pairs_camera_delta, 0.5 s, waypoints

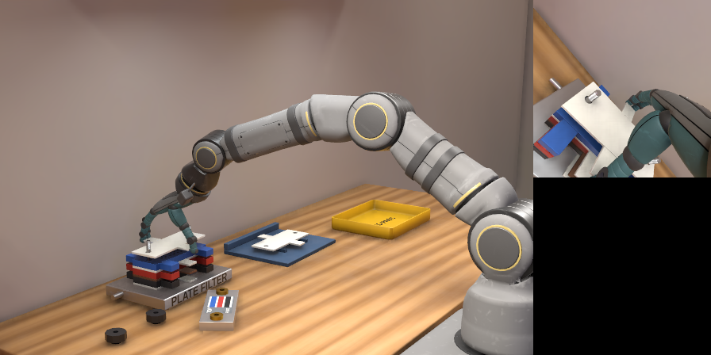R -180 125 1515, 2 96 27, -84 -13 53, 81, tips 13 -20 98, 18 98 99, 3 98 101. Base. Camera 1337, 0 -98 -22

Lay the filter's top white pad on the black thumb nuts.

position x=-2 y=-47 z=-29 grip=-1 thumb thumb_x=-1 thumb_y=+3 thumb_z=+1 index index_x=+0 index_y=-6 index_z=+2 middle middle_x=+0 middle_y=-4 middle_z=+1 | base forward=+0 left=+0 turn_left=+0.0
